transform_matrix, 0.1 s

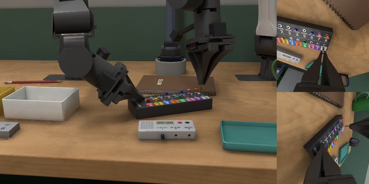R 347 -71 35, -16 77 -62, -12 60 79, 0. L 316 67 64, 26 8 -96, -37 93 -3, 6. Camera 1034 -13 263, -95 -9 -30, -8 100 -2
right matrix: -0.980 -0.118 -0.162 0.347 -0.201 0.604 0.771 -0.071 0.007 0.788 -0.616 0.035; gripper: 0.000
left matrix: -0.891 -0.373 0.260 0.316 -0.366 0.928 0.077 0.067 -0.269 -0.026 -0.963 0.064; gripper: 0.006

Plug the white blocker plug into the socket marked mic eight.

right matrix: -0.980 -0.119 -0.162 0.347 -0.201 0.604 0.771 -0.071 0.007 0.788 -0.616 0.035
left matrix: -0.891 -0.376 0.255 0.317 -0.367 0.927 0.082 0.067 -0.267 -0.021 -0.964 0.061; gripper: 0.000
